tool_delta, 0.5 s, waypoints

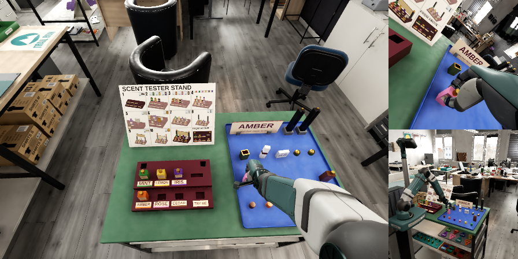R 224 719 301, -1 100 0, 21 0 98, 18, tips 15 32 124, 21 64 125, 4 65 125. Base. Head 87 53. Camera 776, 0 80 61, 100 0 0

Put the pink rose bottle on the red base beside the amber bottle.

R543470456500500491484t501515496i500488497m500493498 B500500500
